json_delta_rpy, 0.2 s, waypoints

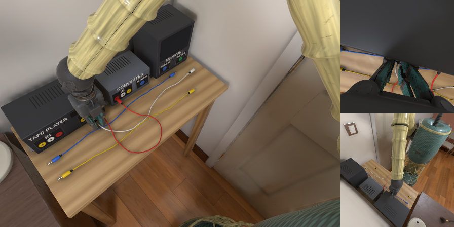R 722 49 46, 1 0 -100, 1 -100 0, 16. Camera 326 152 679, 34 -42 -84, -68 -73 9

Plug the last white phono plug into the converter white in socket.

{"arm": {"position": {"x": -0.6, "y": -0.9, "z": 3.2}, "grip": 0.22}}
